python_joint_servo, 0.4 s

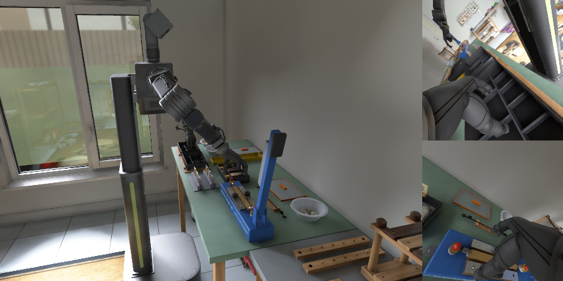R joints 17 87 -66 131 6 -56 100, 344 -359 143, 0 0 -100, 94 -34 0, 74, tips 13 -4 105, 20 83 106, 6 83 105, -9 34 55, -18 33 50. L joints 10 74 -65 100 114 -34 -102, 254 308 24, 1 0 -100, 0 100 0, 59, tips 13 -5 105, 20 -76 105, 6 -76 105, -9 -35 47, -18 -35 43. Torso joints 865. Base. Camera -11 -1377 652, 23 92 -32, 97 -25 -2
right.servo_j([0.295, 1.520, -1.153, 2.280, 0.109, -0.969, 1.748])
right.gripper.move(0.074)
right.move_thumb(0.013, -0.004, 0.105)
right.move_index(0.020, 0.083, 0.106)
right.move_middle(0.006, 0.083, 0.105)
right.move_ring(-0.009, 0.034, 0.055)
right.move_little(-0.018, 0.033, 0.050)
left.servo_j([0.170, 1.295, -1.132, 1.744, 1.990, -0.593, -1.783])
left.gripper.move(0.059)
left.move_thumb(0.013, -0.005, 0.105)
left.move_index(0.020, -0.076, 0.105)
left.move_middle(0.006, -0.076, 0.105)
left.move_ring(-0.009, -0.035, 0.047)
left.move_little(-0.018, -0.035, 0.043)
torso.move(0.865)
base.move(0.000, 0.000, 0.000)

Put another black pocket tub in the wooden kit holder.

right.move_ring(-0.009, 0.034, 0.054)
left.servo_j([0.168, 1.295, -1.131, 1.744, 1.994, -0.592, -1.788])
left.gripper.move(0.075)
left.move_thumb(0.013, 0.005, 0.104)
left.move_index(0.020, -0.084, 0.105)
left.move_middle(0.005, -0.084, 0.105)
left.move_ring(-0.009, -0.034, 0.050)
left.move_little(-0.018, -0.034, 0.045)
